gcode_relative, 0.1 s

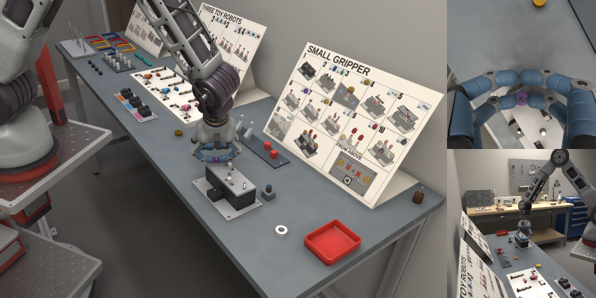R 688 231 65, -16 30 -94, 88 47 0, 1, tips 18 -11 128, 18 6 127, -18 14 130, -18 -14 130. Camera 1029 -471 619, -34 75 -56, 91 41 0

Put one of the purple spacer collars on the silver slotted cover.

G91 G1 X-0.1 Y0.0 Z-0.5 A0.0 B0.0 C0.0 S0.9
